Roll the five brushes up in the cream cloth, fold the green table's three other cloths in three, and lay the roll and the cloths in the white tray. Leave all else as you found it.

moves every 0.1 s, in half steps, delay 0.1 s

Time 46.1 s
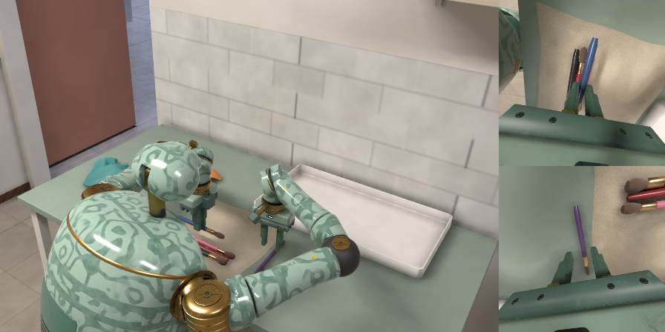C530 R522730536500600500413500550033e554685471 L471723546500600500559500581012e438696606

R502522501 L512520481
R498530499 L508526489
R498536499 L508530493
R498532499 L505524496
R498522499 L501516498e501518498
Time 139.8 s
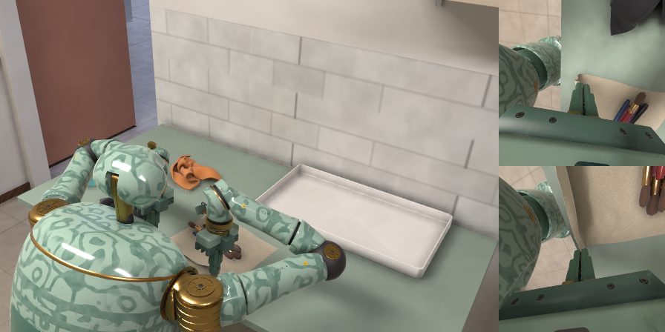C530 R482725503491599490567513573002e549694478 L437726545491599491566513574002e386688593

R510534510486500512500 L510534510486500512500
R516532519485500514500 L516532519485500514500
R520528523486500512500 L518528523486500512500
R522526521490500510500 L520524523490500510500
R517522518492500507500 L518522519492500507500
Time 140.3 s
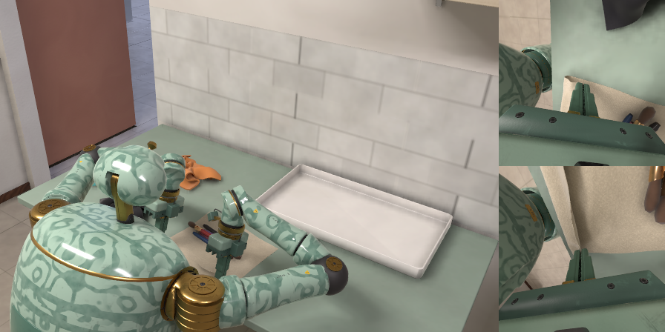C530 R486734508480595477564530571002e550702474 L441735549480595478564530571002e387694593

R514518515495500504500 L514518515495500504500
R509510512499500502500 L509512512
R505506506 L505506506500500500500
hold
L500500500
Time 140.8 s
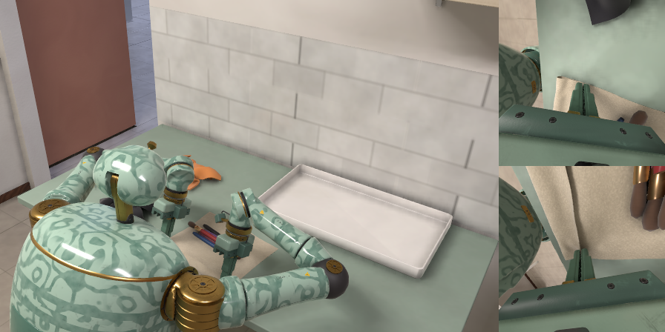C530 R489738511477594474563534570002e550703473 L444739552477594475563534570002e389695593

R498498499499500502500
hold
hold
R502500501500500500510 L500498500500500500510
R503498502501500498513 L502496501499500502513
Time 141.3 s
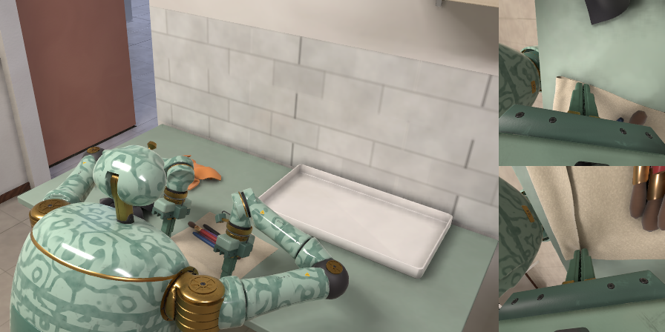C530 R489738511476594474563535570003e550704473 L444739552477594475563534570002e389695593

R505496504 L503494502
R505492506502500497506 L505490504501500498506
R507474508508500493500 L507474508508500493500
R510460510514500488500 L510458510513500490500
R515462514515500486500 L510462513514500488500
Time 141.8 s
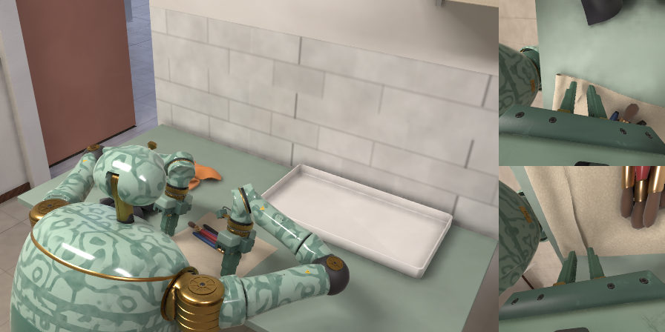C530 R491735513480596478564529571021e550701474 L446735554480595478564530571021e390693593

R518472519512500487504 L514474515514500488493
R527480530511500488500 L514484521512500487500
R536484539512500491500 L515488526511500488495
R542488547512500491500 L516490529512500491500
R549490552510500490503 L516492529510500493500
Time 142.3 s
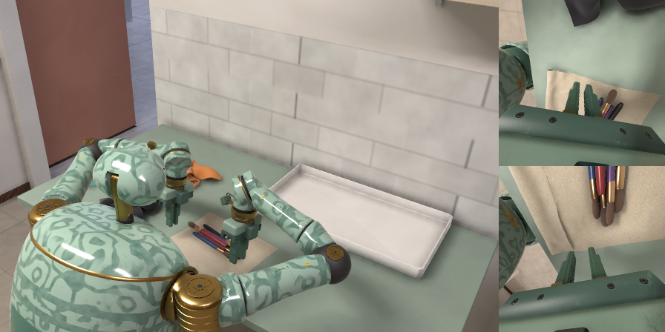C530 R499728521491599490566514573025e551692474 L450729560491599489566514574011e388687593

R549490552509500492500 L514492531509500492500
R548492553508500493500 L514494531508500493496
R549494554508500493500 L513496530506500495500
R551496553506500495500 L513496530506500495495
R549498552506500495500 L513496530506500495500
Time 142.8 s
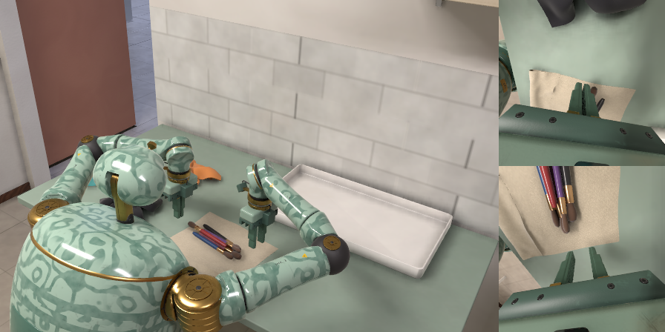C530 R512726536497600497567505574028e549687475 L454728568496600497567505574000e387685592

R547498550506500495503 L512498527504500495500
R537498540 L510500520502500497500
R526498529502500497500 L506500515
R512500514 L502498507503500500500
hold
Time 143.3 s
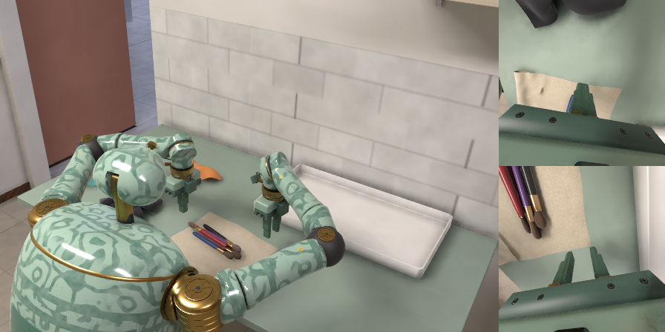C530 R522726547500600499567500574031e547685479 L457728574499600499567501574000e387684592

L498498499501500498500
hold
L498500499
L496506502
L494516505
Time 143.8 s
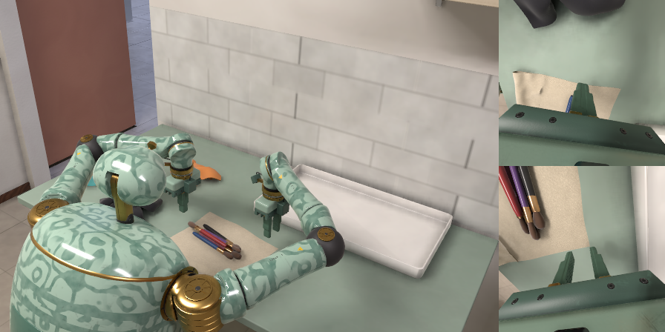C530 R523726547500600500567500574031e547685480 L457728575500600500567500574000e387684592

R500498500 L492526507
L494534508
L498536503
R498498499 L501534498
L505524494
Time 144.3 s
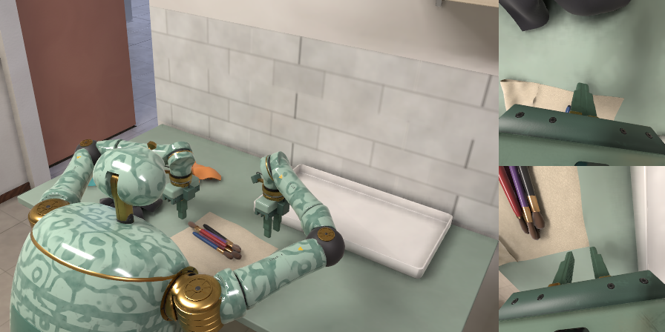C530 R523726547500600500567500574031e547685480 L456736576500600500567500574000e385689593

L507512490
L510504487
L512500484
L514498485
L512498487
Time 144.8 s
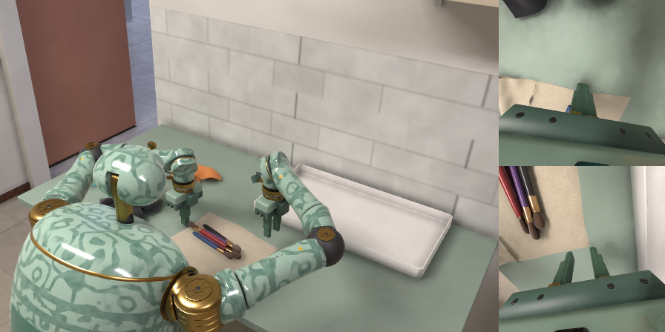C530 R523726547500600500567500574031e547685480 L458739573500600500567500574000e388691593

L511498488
L508498489
L508498489
L511500488
L511500488
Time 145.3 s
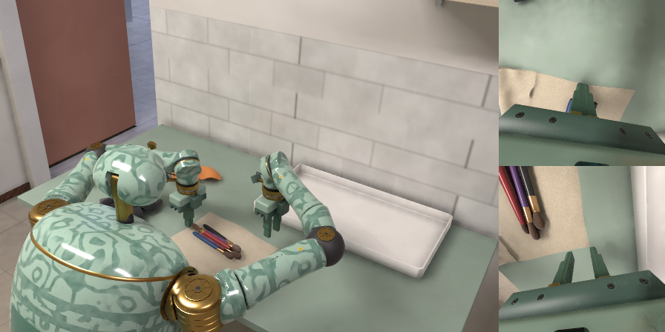C530 R523726547500600500567500574031e547685480 L461739570500600500567500574000e392691593

L508498489
L506498492
L505498494
hold
hold
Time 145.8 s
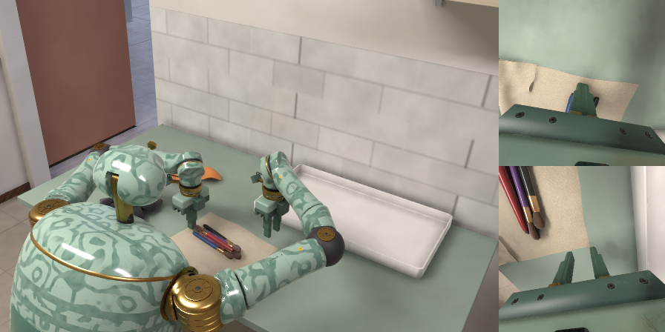C530 R523726547500600500567500574031e547685480 L463739568500600500567500574000e395691592

hold
L496494505
L493488510498502499510
L495484516498502499509
R498502499 L502484524500500500510
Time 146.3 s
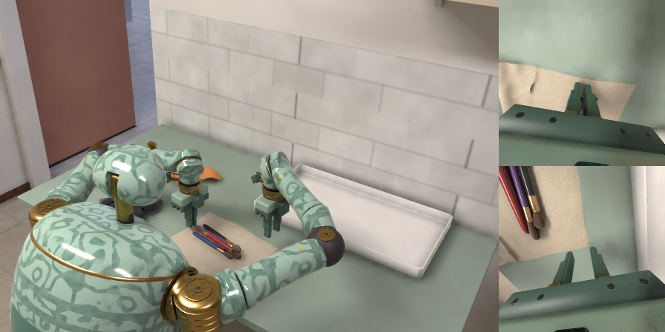C530 R523726547500600500567500574031e547685480 L463737570500600499567500574010e394691592

R504512498 L517486538
R507520498500500500497 L531488546500500500509
R507524498 L540490550
R504528498 L541492548501500498503
R501530498502500501500 L533496540
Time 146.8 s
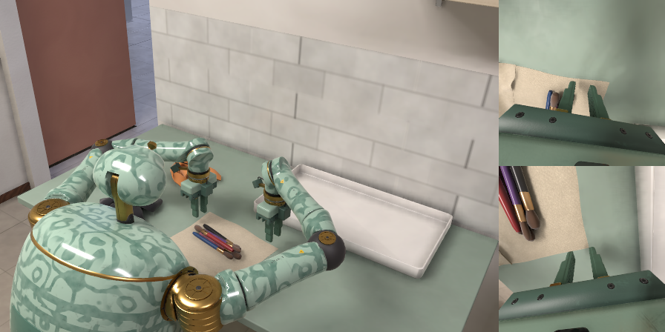C530 R524731547500600500567500574028e548687479 L470734581500600499567501574028e397688591

R501530498 L524502528
R501528498 L518514519
R498524499 L513526512
R498520499 L505526506
R498512499 L500520503
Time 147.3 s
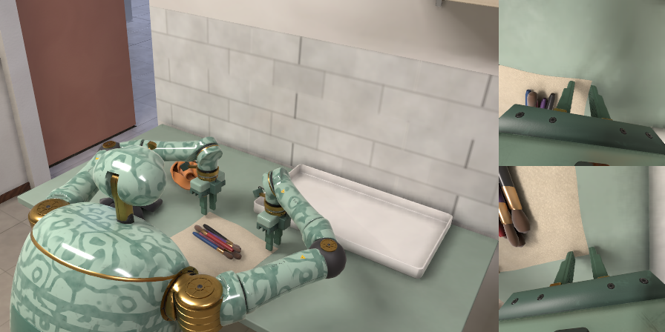C530 R524739547500600500567500574028e548692478 L476738588501600499567500574028e402689590

R498504499 L500510500
hold
hold
hold
R498500499 L498500499
R498502499 L498502499
